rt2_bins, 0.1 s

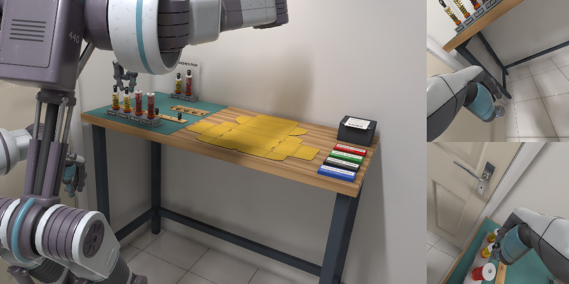R 610 116 981, 1 -1 -100, 32 95 -1, 11, tips 21 36 153, 23 80 155, 9 54 93. L 273 169 688, 0 0 -100, -100 0 0, 20, tips 22 -38 153, 30 -78 154, 6 -78 154. Base. Camera -753 -479 1333, 92 16 -36, 19 -98 6

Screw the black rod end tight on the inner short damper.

0 128 128 128 128 128 149 232 128 128 128 128 128 128 128 128 128 128 128 128 128 128 128 212 128 128 128 128 128 128 128 128 128 128 128 128
